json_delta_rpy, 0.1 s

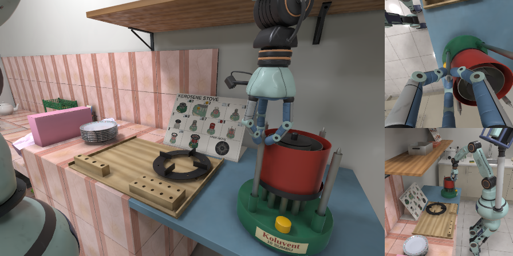R 355 -324 261, 1 0 -100, 76 -65 1, 8, tips 0 -12 146, 10 6 146, -11 6 146. Base. Camera -50 -365 406, 83 45 -32, 48 -88 1

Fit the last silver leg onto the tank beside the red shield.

{"arm": {"position": {"x": 0.6, "y": -0.3, "z": -3.1}, "grip": 0.00}}
